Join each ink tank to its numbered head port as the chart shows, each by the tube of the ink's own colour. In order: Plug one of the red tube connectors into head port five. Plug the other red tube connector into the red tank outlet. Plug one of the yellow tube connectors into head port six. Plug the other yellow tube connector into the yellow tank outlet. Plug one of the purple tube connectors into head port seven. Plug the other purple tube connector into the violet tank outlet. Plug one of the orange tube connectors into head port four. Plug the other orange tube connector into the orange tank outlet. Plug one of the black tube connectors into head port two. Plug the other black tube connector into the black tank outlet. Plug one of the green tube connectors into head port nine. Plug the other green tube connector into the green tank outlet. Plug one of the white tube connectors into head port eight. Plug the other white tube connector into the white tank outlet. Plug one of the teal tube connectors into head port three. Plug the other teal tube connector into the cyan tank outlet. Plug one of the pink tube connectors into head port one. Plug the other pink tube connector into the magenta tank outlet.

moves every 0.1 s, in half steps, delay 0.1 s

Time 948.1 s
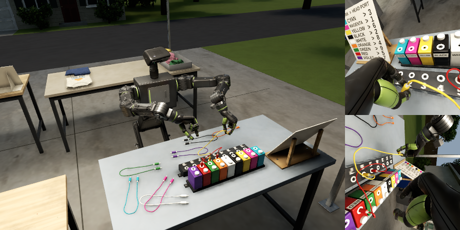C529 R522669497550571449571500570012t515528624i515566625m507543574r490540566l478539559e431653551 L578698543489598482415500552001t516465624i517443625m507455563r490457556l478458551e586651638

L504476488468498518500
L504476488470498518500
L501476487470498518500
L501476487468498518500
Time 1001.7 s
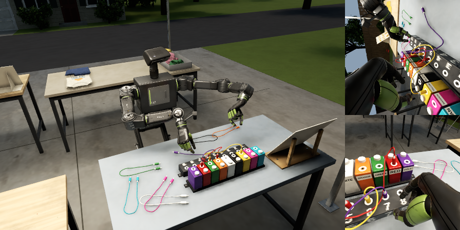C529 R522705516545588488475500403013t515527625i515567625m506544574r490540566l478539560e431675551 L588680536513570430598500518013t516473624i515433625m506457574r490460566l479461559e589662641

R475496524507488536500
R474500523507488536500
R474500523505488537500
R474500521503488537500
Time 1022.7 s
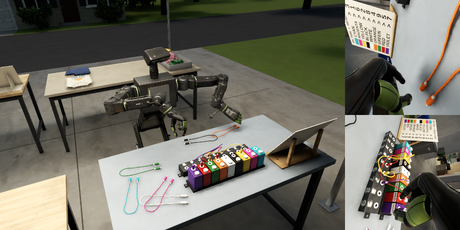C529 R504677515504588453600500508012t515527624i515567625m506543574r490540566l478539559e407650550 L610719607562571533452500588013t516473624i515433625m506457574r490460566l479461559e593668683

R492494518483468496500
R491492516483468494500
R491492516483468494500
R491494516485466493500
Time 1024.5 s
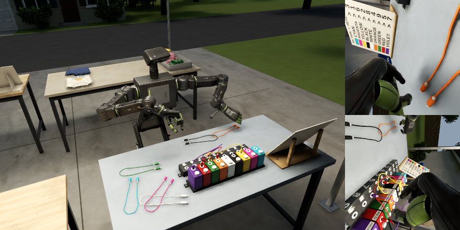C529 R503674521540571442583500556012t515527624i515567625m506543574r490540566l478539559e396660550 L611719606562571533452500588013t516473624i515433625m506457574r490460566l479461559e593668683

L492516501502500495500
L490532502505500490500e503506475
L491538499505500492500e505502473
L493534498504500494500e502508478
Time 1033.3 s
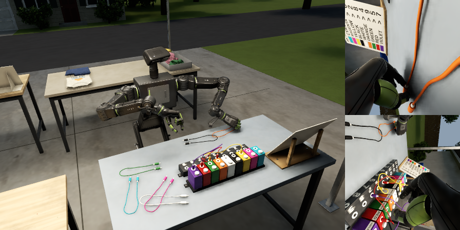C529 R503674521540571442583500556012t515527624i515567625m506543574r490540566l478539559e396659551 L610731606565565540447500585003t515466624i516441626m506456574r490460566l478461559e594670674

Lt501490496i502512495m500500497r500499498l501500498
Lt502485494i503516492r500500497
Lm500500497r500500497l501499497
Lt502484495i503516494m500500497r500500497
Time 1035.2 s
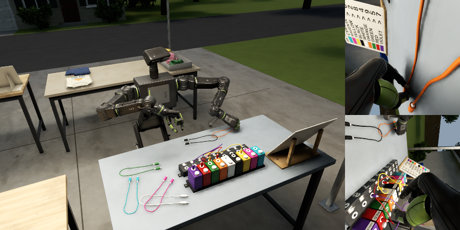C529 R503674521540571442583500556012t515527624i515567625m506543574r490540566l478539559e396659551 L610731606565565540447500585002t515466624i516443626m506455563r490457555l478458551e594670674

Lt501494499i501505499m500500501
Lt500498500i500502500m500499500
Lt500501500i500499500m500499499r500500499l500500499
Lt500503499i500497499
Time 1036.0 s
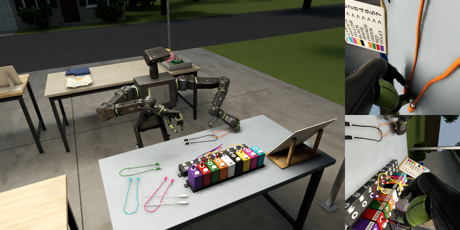C529 R503674521540571442583500556012t515527624i515567625m506543574r490540566l478539559e396659551 L610731606565565540447500585009t515470624i516439625m506454563r490457556l478458551e594670674

Lt500499500m500503506r500501505l501502506
L498500501m500500505r500501503l501501504
L498504501m500500504r500500502l500500502
Lr500500502l500500502
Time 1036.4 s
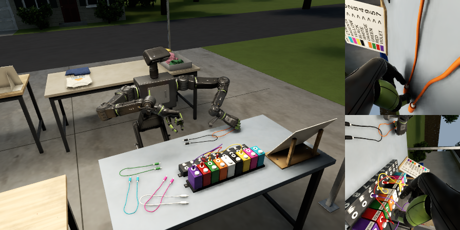C529 R503674521540571442583500556012t515527624i515567625m506543574r490540566l478539559e396659551 L610731606565565540447500585009t515470624i516436625m507457569r490459561l479460556e594670674

Li500501500m500500504r500500505l500501503
R498498501 Lt501494499i501506499m500499502r500500503l501501502
Lt502489497i502511497m500499498r500500498l501500498
Lt502488497i502513496m500500497r500500497
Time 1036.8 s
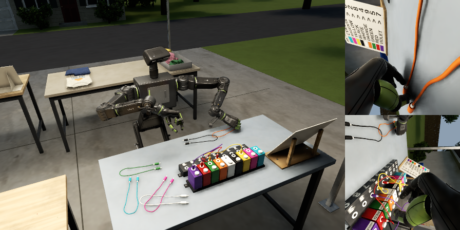C529 R503674521540571442583500556012t515527624i515567625m506543574r490540566l478539559e396659551 L610731606565565540447500585008t514469624i515436625m507457573r490460565l479461559e594670673

L497498503t501494499i501507498m500500497r500500497
L497496503t500504501i500498500m500500497r500500497l501499498
Lt500505501i499497501r500499498l500499498
Li499497501m500500501r500499500l500499500
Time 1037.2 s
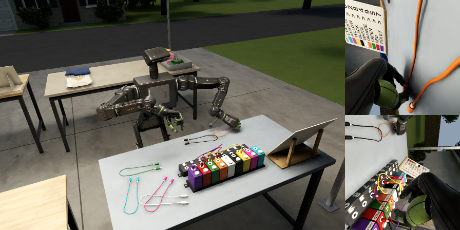C529 R503674521540571442583500556012t515527624i515567625m506543574r490540566l478539559e396659551 L610731606565565540447500585002t515465623i516440624m507456569r490460561l479460556e594670674

Lm500500503r500500502l500501502
Lt500502501i500498500m499500506r500501505l500501505
Lt500496501i500505500r500501505
Li500505500
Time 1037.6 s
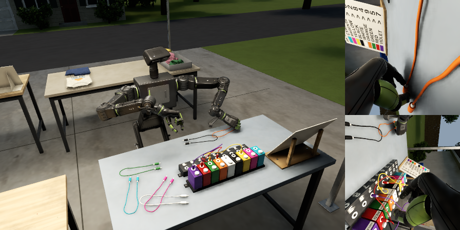C529 R503674521540571442583500556012t515527624i515567625m506543574r490540566l478539559e396659551 L610731606565565540447500585008t515469624i515437625m506457572r490460564l479461558e594670674

Lt500494500m500500501
Lt500494500i500504500
Lt501495498i501505498r500500499
Lt502492497i502509497m500500497r500500497l500500498
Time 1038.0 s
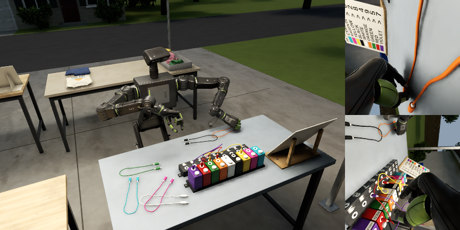C529 R503674521540571442583500556012t515527624i515567625m506543574r490540566l478539559e396659551 L610731606565565540447500585002t514465625i515440626m506456574r490460566l479461560e594670674

Lt502488495i502512495l501500497
Lm500500497r500500497
Lt501488496i502512496m500500497r500500497l501499497
Lm500500497
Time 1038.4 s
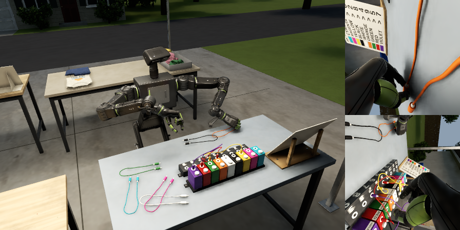C529 R503674521540571442583500556012t515527624i515567625m506543574r490540566l478539559e396659551 L610731606565565540447500585000t515464624i516442625m506456571r491460563l479461557e594670674

Lt501487496i502512496m500500497r500500497l500500498
Li502513496m500500497r500500497l500500498
Li502513495m500500497l500500498
Lm500500497r499499498l500499498
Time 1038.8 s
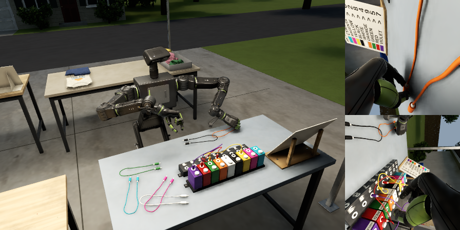C529 R503674521540571442583500556012t515527624i515567625m506543574r490540566l478539559e396659551 L610731606565565540447500585000t515464624i516442625m506456568r491460560l479460554e594670674

hold
Lt502489497i502510497m500500498
Lt501496499i501503499m500500501r501500500
Lt500501500i500499500r501501501l500501501
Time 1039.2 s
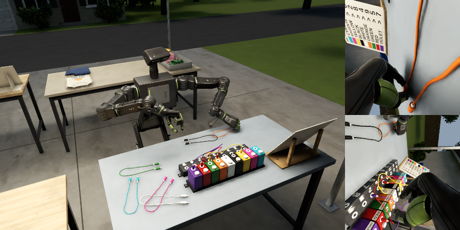C529 R503674521540571442583500556012t515527624i515567625m506543574r490540566l478539559e396659551 L610731606565565540447500585001t514465624i516442625m506456565r490459558l479459552e594670674

Lt500503500i499497500
Lt500505500i499495500
hold
hold
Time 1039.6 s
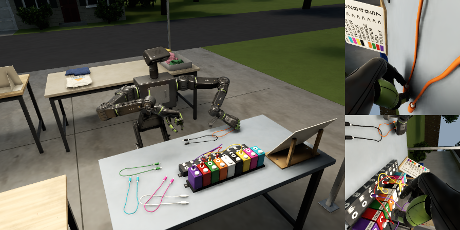C529 R503674521540571442583500556012t515527624i515567625m506543574r490540566l478539559e396659551 L610731606565565540447500585005t514468624i516439625m506456566r491460559l478460553e594670674

Li500498500
hold
L499494503496500506500
L501494502490500514500
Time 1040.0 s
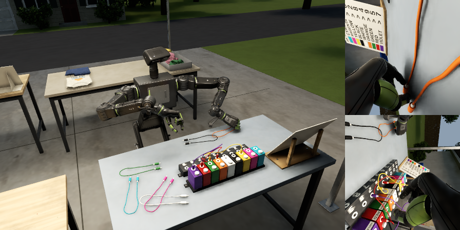C529 R503674521540571442583500556012t515527624i515567625m506543574r490540566l478539559e396659551 L610731606564565540447500585009t514470624i516436625m506456566r491460559l478460553e594670674

L501494504488500519500m500500501r500500501l501500501
L501494504487500518500m500501503r500500502l500500503
L499496503493500511500m500501503l500500502
Lm500500505r499500502l500500503
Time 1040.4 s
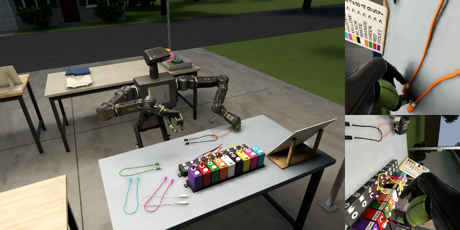C529 R503674521540571442583500556012t515527624i515567625m506543574r490540566l478539559e396659551 L611731606555576534447500585009t514470624i516435625m506457568r491460560l479460555e594669680

Lm500500502r499500502
Lm500500502
Li499501500m500500501r500500502l500501501
hold
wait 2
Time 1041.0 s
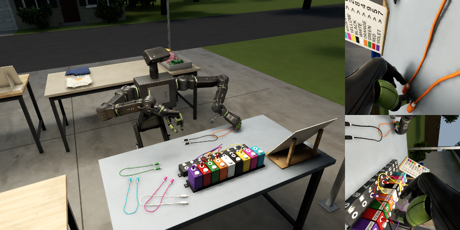C529 R503674521540571442583500556012t515527624i515567625m506543574r490540566l478539559e396659551 L610731606555577534447500585009t514470624i515436625m507457572r490461564l478461558e593669680

hold
L500500500t501501500
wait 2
Lt501495500i500504500m500500503r500499502l501500502
hold
Lt501495500i501505500
Lt501495500i501506500
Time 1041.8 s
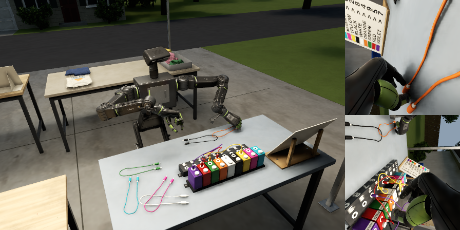C529 R503674521540571442583500556012t515527624i515567625m506543574r490540566l478539559e396659551 L611731606555576534447500585006t514468624i515438626m507457574r490460565l479461559e593669680

Lt501495500i501506500
Lt500495500i501507500
Lt500496499i501507498m500500499
Lt501491496i502512495m500500497r500500498l500500498
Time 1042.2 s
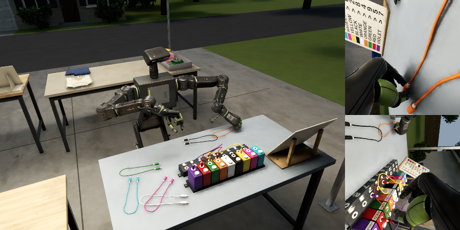C529 R503674521540571442583500556012t515527624i515567625m506543574r490540566l478539559e396659551 L611731606555576534447500585001t515465625i515440627m507457575r490460566l479461560e593669680

Lt502485494i503517492r500500497
L497502503500500500500t502484494i503517493m500500497l501500497
L497502503i503517494m500500497r500500497
Lm500500497r500500497l501499497
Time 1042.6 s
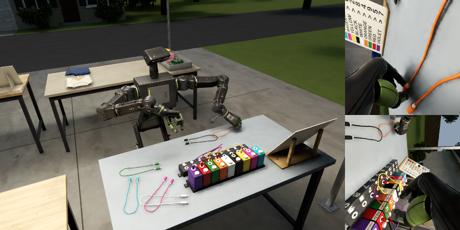C529 R503674521540571442583500556012t515527624i515567625m506543574r490540566l478539559e396659551 L611731606555576534447501585000t515464624i516442626m507457571r490460563l479461557e593669680

Lm500500497r500500497
Lm500500497r500500497l500500498
Lm500500497r500500497l500500498
hold
Lm500500497r499499498l500499498
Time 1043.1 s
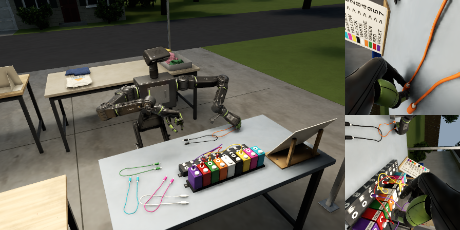C529 R503674521540571442583500556012t515527624i515567625m506543574r490540566l478539559e396659551 L611731606555576534447501585000t515464624i516442626m507456566r491460558l479460553e593669680

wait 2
L499500503m500499498r500499499l500499499
L499498503
hold
L497498503r500498499
hold
Lt502487496i502515495
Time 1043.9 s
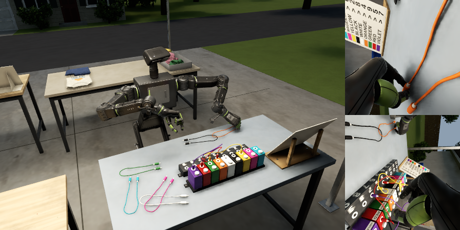C529 R503674521540571442583500556012t515527624i515567625m506543574r490540566l478539559e396659551 L611731606555576534447500585000t515464624i516442626m507455563r490458556l478459551e593669680

Lt502492498i502510497
Lt501494498i501508497r500500501
L498494501t501493498m500500501
L498478501t501491497i501510497
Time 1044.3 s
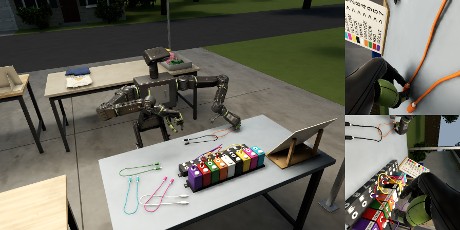C529 R503674521540571442583500556012t515527624i515567625m506543574r490540566l478539559e396659551 L611731606555576534447500585001t515465624i516442626m507455563r490457556l478458551e593669680

L498456501t501492498i501508498
L493436498497496503500
L488422492496492506500m500500501l500500501
L482412481493488511500
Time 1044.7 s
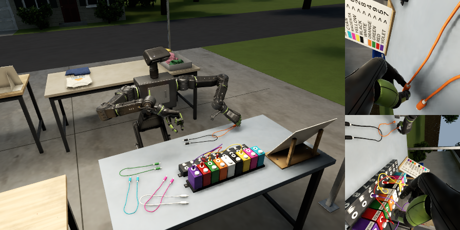C529 R503674521540571442583500556012t515527624i515567625m506543574r490540566l478539559e396659551 L610723606554577534446500584001t515465624i516442626m507455563r490457556l478458551e593667682

L475404473490482514500
L472398470489480515500e503472456
L472400470487480516500t502491497i502510496l501500500e502468454
L472400470487478516500t501492498i501508497m500500499e501468452
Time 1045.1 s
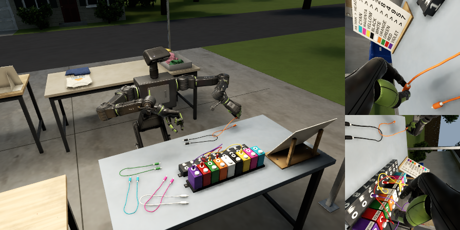C529 R503674521540571442583500556012t515527624i515567625m506543574r490540566l478539559e396659551 L605703600542584534437500577001t515465624i516442626m507455564r490457557l478458552e594663676

L472400472487478516500e499466451
L472400472486480514500
L470400473485480512500m500500501
L470400473483480513500e488454451
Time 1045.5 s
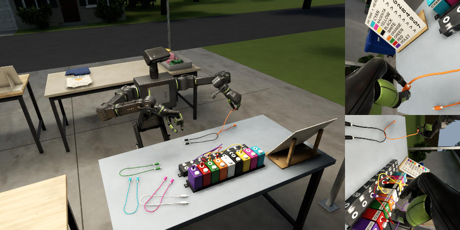C529 R503674521540571442583500556012t515527624i515567625m506543574r490540566l478539559e396659551 L600682594526592530425500566001t515465625i516442626m507455563r490457557l479458552e594655666

L470400473483480513500e483436460
L470400473483480511500e477424466
L470400473483480511500e470418473
L471400475482480509500e464418477
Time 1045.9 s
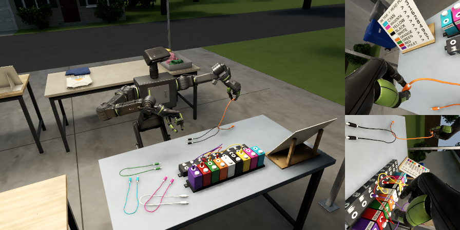C529 R503674521540571442583500556012t515527624i515567625m506543574r490540566l478539559e396659551 L593661587514597521416500554001t515465625i516442626m507455564r490457557l479458552e590642657

L471400475482480509500e459418481
L471402475482480509500e451418484
L470402473481480507500e445418484
L471404475481480505500e439422485
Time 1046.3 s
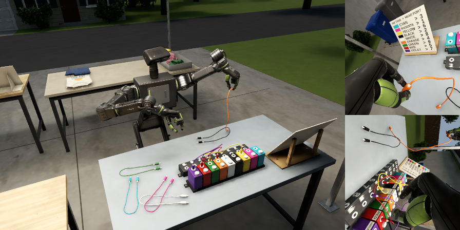C529 R503674521540571442583500556012t515527624i515567625m506543574r490540566l478539559e396659551 L587639580504599510408500540001t515465625i516442626m507455564r490457557l479458552e581624653

L469404475481480505500e432424485
L473410478481482505500e433438482
L478424481484484504500e447460477
L488458490490490502500
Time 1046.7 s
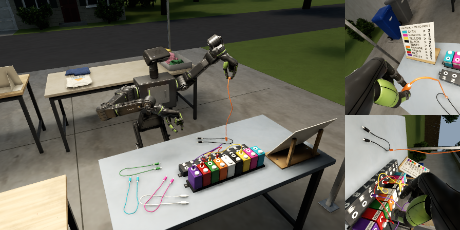C529 R503674521540571442583500556012t515527624i515567625m506543574r490540566l478539559e396659551 L581619574499600496403500525001t515465625i516442626m507455564r490457557l479458552e567608649

L495486498
hold
hold
hold
